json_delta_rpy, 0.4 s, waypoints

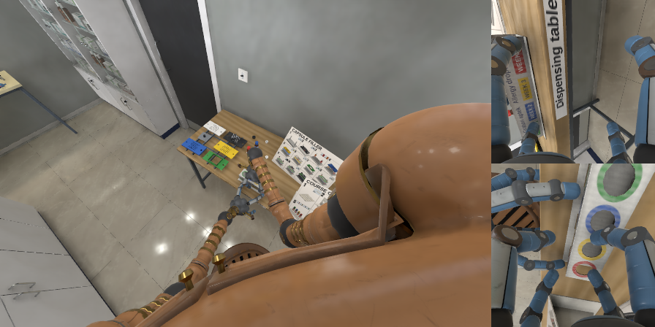R 498 -295 871, -15 -2 -99, -7 -100 3, 80, tips 0 -50 179, 49 0 179, 0 50 179, -50 0 178. L 473 -228 761, 40 -71 -57, -82 1 -58, 195, tips 0 108 179, 107 0 179, 0 -108 179, -108 0 179. Base. Head -25 57. Camera 98 -31 1853, 49 -23 -84, -42 -91 0

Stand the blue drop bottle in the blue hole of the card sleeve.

{"right": {"position": {"x": -1.8, "y": -0.8, "z": 43.6}, "rotation": {"roll": -0.1, "pitch": 0.6, "yaw": -0.1}, "thumb": {"thumb_x": 0.0, "thumb_y": -0.4, "thumb_z": -0.2}, "index": {"index_x": 1.9, "index_y": 1.6, "index_z": 0.9}, "middle": {"middle_x": -0.9, "middle_y": -0.8, "middle_z": 0.3}, "ring": {"ring_x": -0.1, "ring_y": 0.1, "ring_z": -0.1}}, "left": {"position": {"x": -32.3, "y": 59.0, "z": 19.1}, "rotation": {"roll": 0.4, "pitch": 0.1, "yaw": 0.1}, "grip": 0.84, "thumb": {"thumb_x": 0.0, "thumb_y": -14.4, "thumb_z": 0.1}, "index": {"index_x": -20.5, "index_y": 0.0, "index_z": 0.1}, "middle": {"middle_x": 0.0, "middle_y": 20.6, "middle_z": 0.1}, "ring": {"ring_x": 19.4, "ring_y": 0.0, "ring_z": 0.1}}, "base": {"forward": -0.5, "left": -0.2, "turn_left": 0.0}}
